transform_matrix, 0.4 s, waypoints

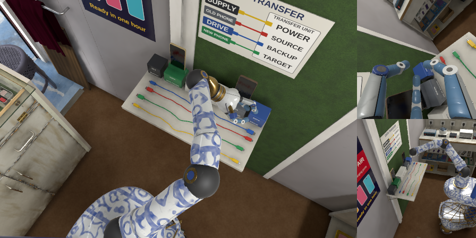R 630 -185 199, 23 -78 -58, -16 56 -81, 34, tips 0 -25 146, 22 12 147, -22 12 147. Base. Camera 127 -157 1089, 37 19 -91, 48 -88 1
matrix: -0.960 -0.162 0.227 0.630 -0.279 0.562 -0.779 -0.185 -0.002 -0.811 -0.584 0.199; gripper: 0.034; thumb: 0.000 -0.025 0.146; index: 0.022 0.012 0.147; middle: -0.022 0.012 0.147
base: 0.000 0.000 0.000

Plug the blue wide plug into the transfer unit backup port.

matrix: -0.960 -0.162 0.227 0.631 -0.279 0.562 -0.779 -0.185 -0.001 -0.811 -0.585 0.101; gripper: 0.033; index: 0.021 0.012 0.147; middle: -0.021 0.012 0.147
